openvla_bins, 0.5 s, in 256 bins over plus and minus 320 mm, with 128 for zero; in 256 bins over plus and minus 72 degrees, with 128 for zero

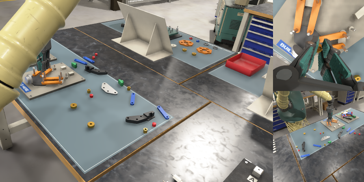R -440 -118 1139, -8 84 54, 96 21 -19, 11. Base. Camera 648, 9 -84 -54

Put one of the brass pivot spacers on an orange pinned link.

128 130 129 128 128 128 1 128 128 128
